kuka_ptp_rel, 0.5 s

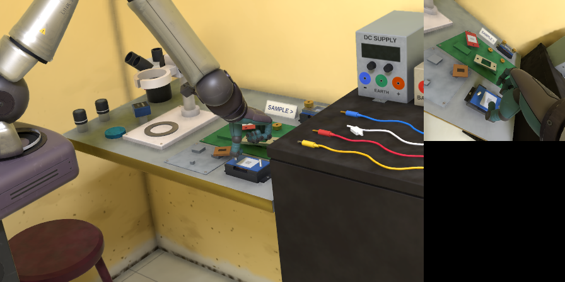R joints 27 47 -12 107 100 33 -125, 507 -219 50, 3 7 -100, 100 1 3, 28, tips 16 18 107, 16 77 108, 6 44 74, -10 40 66, -22 39 59. Torso joints 668. Camera -593 -1151 742, 66 63 -41, 64 -76 -13

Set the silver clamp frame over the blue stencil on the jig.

PTP_REL {A1 -8.06, A2 6.95, A3 1.48, A4 -14.67, A5 -11.00, A6 -3.19, A7 11.49}
GRIP(27.5)
SET_thumb({thumb_x -0.2, thumb_y -2.0, thumb_z -0.1})
SET_index({index_x 0.0, index_y 1.9, index_z 1.1})
SET_middle({middle_x 0.0, middle_y 0.3, middle_z 1.1})
